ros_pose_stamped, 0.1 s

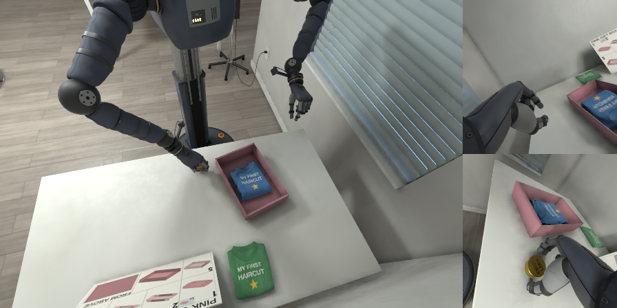R 369 -200 805, -1 8 -100, 79 61 4, 68, tips 15 6 124, 24 88 125, 6 89 125, -10 40 66, -21 39 60. L 475 227 1012, 43 -34 -84, -86 14 -50, 7, tips 15 -31 124, 15 -62 125, 6 -43 74, -10 -40 66, -21 -39 60. Base. Camera 840 -350 1677, -43 31 -85, 52 85 5
right_pose: {position: {x: 0.3690, y: -0.1999, z: 0.8050}, orientation: {x: -0.441, y: -0.897, z: -0.033, w: 0.023}}
right_gripper: {position: 0.0676}
right_thumb: {thumb_x: 0.0148, thumb_y: 0.0058, thumb_z: 0.1244}
right_index: {index_x: 0.0236, index_y: 0.0881, index_z: 0.1253}
right_middle: {middle_x: 0.0061, middle_y: 0.0887, middle_z: 0.1252}
right_ring: {ring_x: -0.0099, ring_y: 0.0403, ring_z: 0.0665}
right_little: {little_x: -0.0209, little_y: 0.0394, little_z: 0.0598}
left_pose: {position: {x: 0.4750, y: 0.2268, z: 1.0124}, orientation: {x: -0.593, y: 0.753, z: -0.276, w: 0.068}}
left_gripper: {position: 0.0072}
left_thumb: {thumb_x: 0.0151, thumb_y: -0.0306, thumb_z: 0.1240}
left_index: {index_x: 0.0155, index_y: -0.0623, index_z: 0.1251}
left_middle: {middle_x: 0.0063, middle_y: -0.0434, middle_z: 0.0740}
left_ring: {ring_x: -0.0095, ring_y: -0.0398, ring_z: 0.0658}
left_little: {little_x: -0.0214, little_y: -0.0392, little_z: 0.0597}
base: {forward: 0.0000, left: 0.0000, turn_left: 0.000}

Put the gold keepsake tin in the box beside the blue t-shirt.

right_pose: {position: {x: 0.3692, y: -0.1999, z: 0.7979}, orientation: {x: -0.441, y: -0.897, z: -0.033, w: 0.022}}
right_gripper: {position: 0.0679}
right_thumb: {thumb_x: 0.0148, thumb_y: 0.0055, thumb_z: 0.1244}
right_index: {index_x: 0.0236, index_y: 0.0874, index_z: 0.1253}
right_middle: {middle_x: 0.0061, middle_y: 0.0894, middle_z: 0.1251}
right_ring: {ring_x: -0.0100, ring_y: 0.0404, ring_z: 0.0668}
right_little: {little_x: -0.0207, little_y: 0.0394, little_z: 0.0598}
left_gripper: {position: 0.0070}
left_thumb: {thumb_x: 0.0151, thumb_y: -0.0307, thumb_z: 0.1240}
left_index: {index_x: 0.0148, index_y: -0.0626, index_z: 0.1249}
left_middle: {middle_x: 0.0063, middle_y: -0.0433, middle_z: 0.0740}
left_little: {little_x: -0.0207, little_y: -0.0389, little_z: 0.0593}
